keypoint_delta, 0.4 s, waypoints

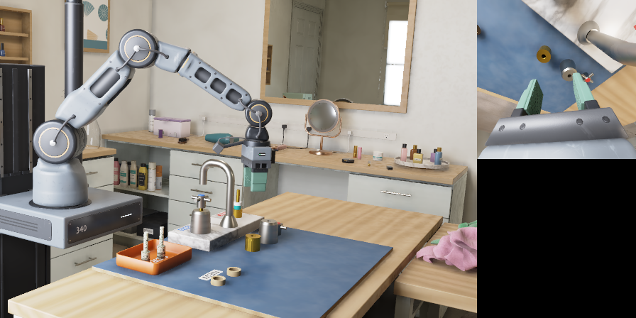R 57 293 1478, 0 100 0, -27 0 96, 54. Base. Camera 470, 1 15 99, 100 -5 0

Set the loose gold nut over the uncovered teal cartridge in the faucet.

R502615465502499499497500497
